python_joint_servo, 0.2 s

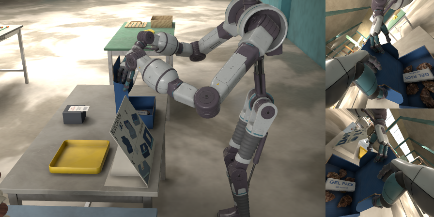R joints 44 40 -32 107 63 -59 -28, 710 -136 259, 35 10 -93, 44 86 26, 67, tips 22 13 153, 34 102 155, 8 100 154. L joints 52 36 -41 102 67 -58 -32, 721 59 256, 33 -15 -93, -32 91 -26, 68, tips 22 -13 153, 33 -101 155, 8 -101 155. Torso joints 563. Base. Camera 523 2047 942, -1 -92 -39, -100 2 -1
right.servo_j([0.772, 0.700, -0.564, 1.860, 1.105, -1.032, -0.486])
right.gripper.move(0.067)
right.move_thumb(0.022, 0.013, 0.153)
right.move_index(0.034, 0.102, 0.155)
right.move_middle(0.008, 0.100, 0.154)
left.servo_j([0.900, 0.625, -0.720, 1.773, 1.177, -1.012, -0.556])
left.gripper.move(0.068)
left.move_thumb(0.022, -0.013, 0.153)
left.move_index(0.033, -0.101, 0.155)
left.move_middle(0.008, -0.101, 0.155)
torso.move(0.563)
base.move(0.000, 0.000, 0.000)

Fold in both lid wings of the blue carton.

right.servo_j([0.776, 0.693, -0.570, 1.865, 1.087, -1.037, -0.469])
right.gripper.move(0.066)
right.move_thumb(0.025, 0.016, 0.154)
right.move_middle(0.008, 0.103, 0.154)
left.servo_j([0.901, 0.617, -0.724, 1.777, 1.162, -1.013, -0.541])
left.gripper.move(0.065)
left.move_thumb(0.025, -0.015, 0.153)
left.move_middle(0.009, -0.101, 0.155)
